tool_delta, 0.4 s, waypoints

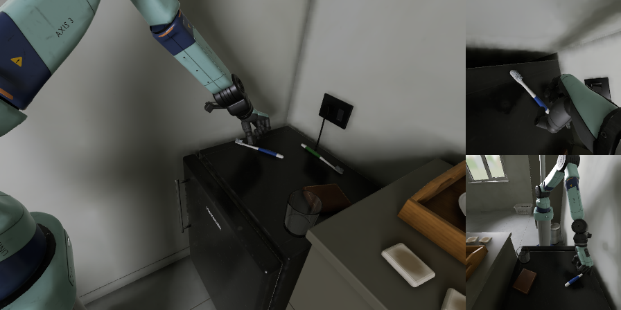R 111 470 724, 33 91 -24, 45 7 89, 13, tips 17 27 106, 18 66 107, 6 43 74, -10 40 66, -22 39 60. Camera 512, 3 59 81, 100 -6 0

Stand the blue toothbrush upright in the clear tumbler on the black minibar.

R502523534493508505501t500500500i500500500m500500501r500500501l500500500
